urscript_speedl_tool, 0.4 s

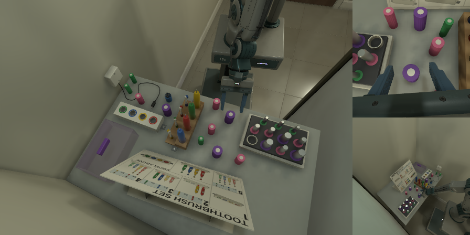R 147 669 346, -13 77 -62, -98 0 20, 64. Camera 775, -10 90 43, 99 11 0

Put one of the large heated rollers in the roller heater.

speedl(in_tool([-0.008, -0.003, 0.014, 0.06, 0.09, -0.06]), a=5)
rq_move(108)
